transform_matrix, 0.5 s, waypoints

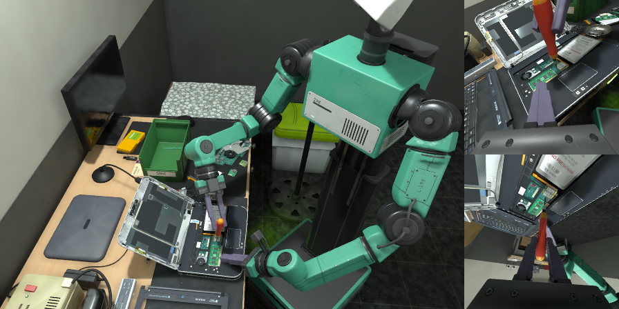R 455 -108 137, 27 66 -71, -94 33 -5, 19. L 478 -53 44, 28 -79 -54, -96 -23 -17, 0. Camera 821 357 963, -49 -55 -68, -75 66 1
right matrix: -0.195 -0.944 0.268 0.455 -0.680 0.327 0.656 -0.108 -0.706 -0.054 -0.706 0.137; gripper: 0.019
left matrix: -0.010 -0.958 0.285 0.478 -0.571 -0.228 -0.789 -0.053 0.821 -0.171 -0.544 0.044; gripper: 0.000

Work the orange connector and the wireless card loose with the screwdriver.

right matrix: -0.183 -0.942 0.280 0.454 -0.674 0.328 0.663 -0.112 -0.716 -0.067 -0.695 0.137; gripper: 0.000
left matrix: -0.003 -0.960 0.279 0.476 -0.600 -0.222 -0.769 -0.051 0.800 -0.170 -0.575 0.028
